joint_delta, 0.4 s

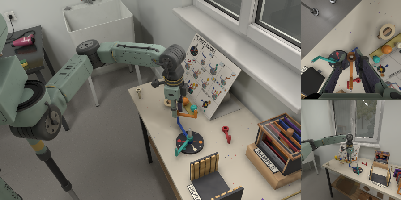R joints -67 91 81 111 -93 -98 -14, 677 98 116, 0 1 -100, 51 86 1, 23. Torso joints 530. Base. Camera 523 -578 801, 7 75 -66, 98 -19 -11

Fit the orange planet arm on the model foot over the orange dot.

R614515498458487500327492 B500500500
